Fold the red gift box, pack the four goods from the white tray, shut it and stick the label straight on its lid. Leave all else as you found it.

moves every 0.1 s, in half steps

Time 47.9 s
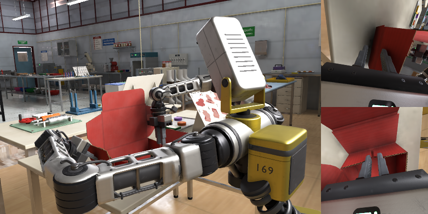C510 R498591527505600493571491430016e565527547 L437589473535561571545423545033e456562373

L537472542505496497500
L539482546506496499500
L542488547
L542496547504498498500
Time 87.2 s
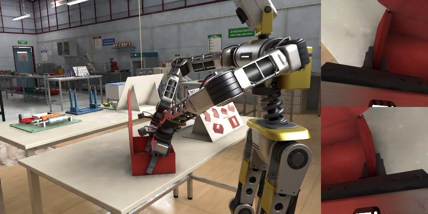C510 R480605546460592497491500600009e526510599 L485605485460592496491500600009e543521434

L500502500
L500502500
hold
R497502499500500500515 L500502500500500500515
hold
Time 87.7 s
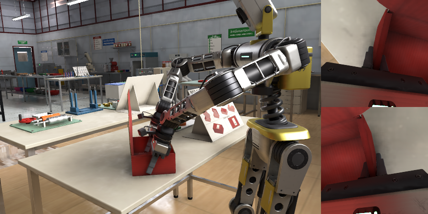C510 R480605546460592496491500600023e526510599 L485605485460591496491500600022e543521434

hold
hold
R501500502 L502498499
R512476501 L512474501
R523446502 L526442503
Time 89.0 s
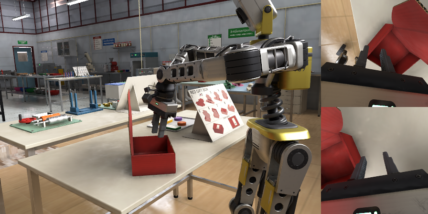C510 R489576571468595500509503600043e541492626 L495565477483598512440480578030e552504416

R499500615496526486500e557512561 L495430465538440469500
R504502617499526487507e560520558 L490428465538440469504
R510502617499524487500 L482422466537442470500
R516502614496526486507 L473416466537442470500
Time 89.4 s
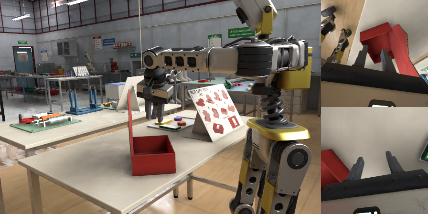C510 R490576597477597502528504596057e554495638 L493548469496594535408482536034e556502412

R522500613496526486500 L462406467536444472500
R533502613496526486508 L452400472531450477500
R542504608496526486500 L441404479523464483500
R549506605497526488507 L439416487516476486503
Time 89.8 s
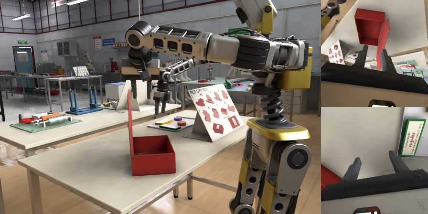C510 R498576621488599502547504588072e567497646 L482527463496584555400496498034e553496415

R555510603499524487500 L450440492507488492500
R558520596498524486505 L465464496502496499500
R553542585497522488500 L482484500
R544560570498518492500
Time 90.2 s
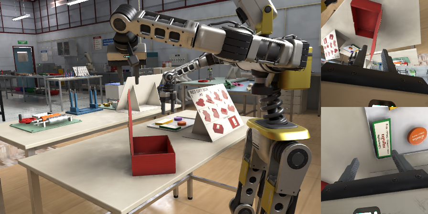C510 R510582642497600500562502578084e578500650 L474517462495582557400500492037e546491424

R527558545499512494500 L499502498
R511546519
R502526504
L500500500
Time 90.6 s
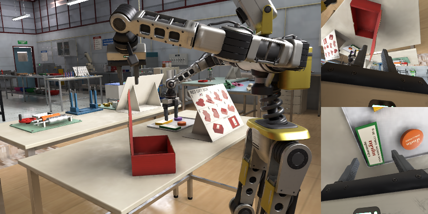C510 R514592648500600500566500575084e577501649 L474517462495582557400500492037e546491424

hold
hold
R487514501500500500491
R478530504500498500500
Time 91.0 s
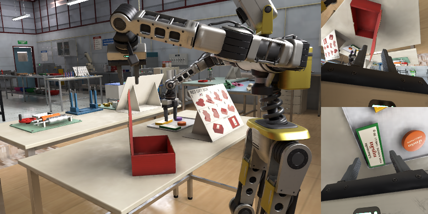C510 R512594648500600500566500575075e575501649 L474517462495582557400500492037e546491424

R484546503
R495554503
R498544501
R500528500
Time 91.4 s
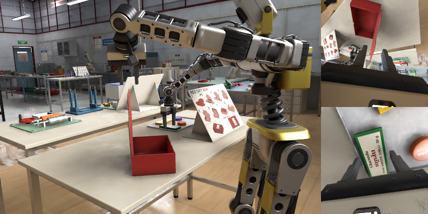C510 R511604649500600500566500575075e568504646 L474517462495582557400500492037e546491424

R500512500
hold
R500500500
R500500500500500500474
hold
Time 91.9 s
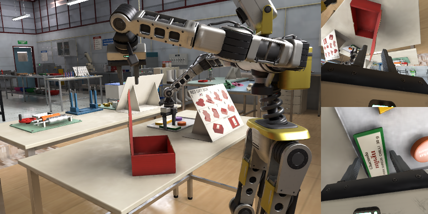C510 R511605649500600500566500575060e567505646 L474517462495582557400500492037e546491424

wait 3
R500500500500500500492
hold
hold
R500480500
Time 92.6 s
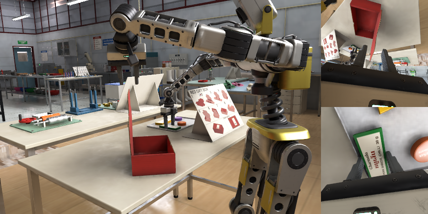C510 R511604649500600500566500575056e567505646 L474517462495582557400500492037e546491424

R500456500
R500426500
R497404495500498500500
R486406471500494500500
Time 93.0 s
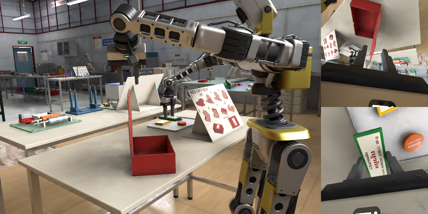C510 R510587648499600500565500576056e575501649 L474517462495582557400500492037e546491424

R473424442500488500500
R459452418501484497500
R451474404499482498500
R450488398500480500500
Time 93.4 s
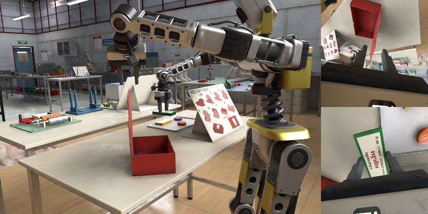C510 R501577629500600500555500584056e569499646 L474517462495582557400500492037e546491424

R452496397500480500500
R453500396500478500500
R458500396498476501500
R465500393498474501500e438494452
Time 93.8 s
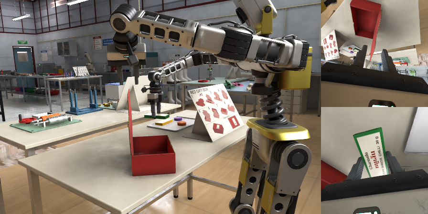C510 R491577606500600500539500592056e554499638 L474517462495582557400500492037e546491424

R473500391500474500500e438494447
R481498389500470500500e444496447
R494500388498468501500e451496448
R505500387498466501500e456500448
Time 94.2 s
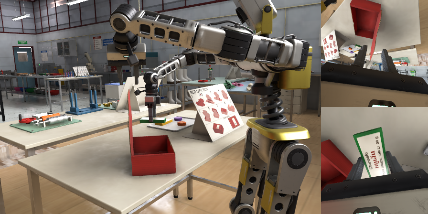C510 R487577582500600500517500598056e541498626 L474517462495582557400500492037e546491424

R512500388500466500500e459502446
R512502388500472500500e458506438
R506504387500480500500e458506429
R500506387500484500500e462504423
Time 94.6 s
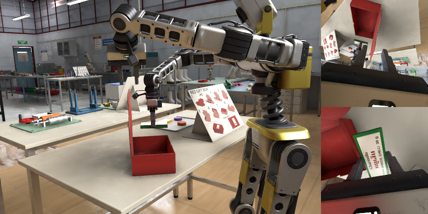C510 R489578557500600500498500600056e531499613 L474517462495582557400500492037e546491424

R498506388498488501500
R495506390498492501500
R492506393
R494504417500498500500
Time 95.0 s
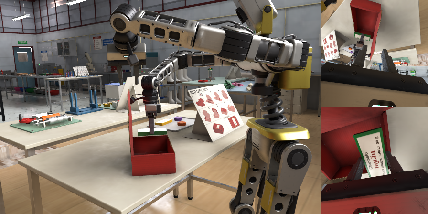C510 R487580533500600500492500600056e524501593 L474517462495582557400500492037e546491424

R496502444
R497500475
hold
hold
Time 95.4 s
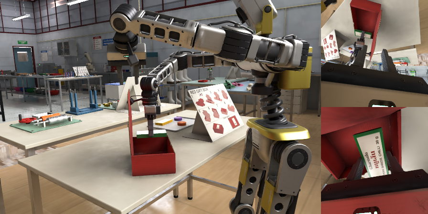C510 R487580528500600500492500600056e523502586 L474517462495582557400500492037e546491424

hold
hold
R498524501
R496550500
R496570500
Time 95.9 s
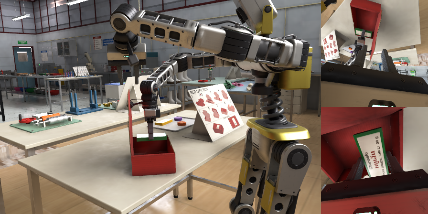C510 R486585528500600500492500600056e523506585 L474517462495582557400500492037e546491424

R496578500
R497576499499498503500
R498564501
R500544500
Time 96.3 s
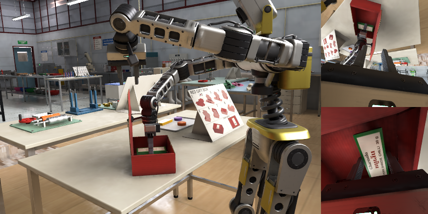C510 R486601528500600500491500600056e524515581 L474517462495582557400500492037e546491424

R500528500500500500514
R500512500500500500512
hold
hold
hold
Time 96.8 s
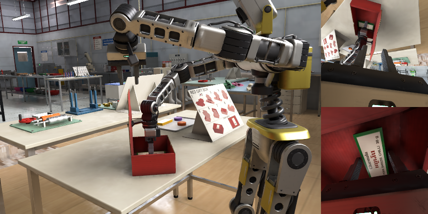C510 R486605528500600500491500600068e525517580 L474517462495582557400500492037e546491424

hold
R499496498
R500468500
R502436499
R505408502
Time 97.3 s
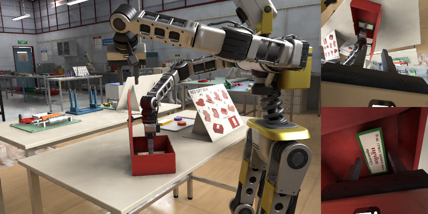C510 R486598528499600500491500600068e524513582 L474517462495582557400500492037e546491424

R510396511e495428536
R512410545e502434561
R514438582
R511470608499504498500
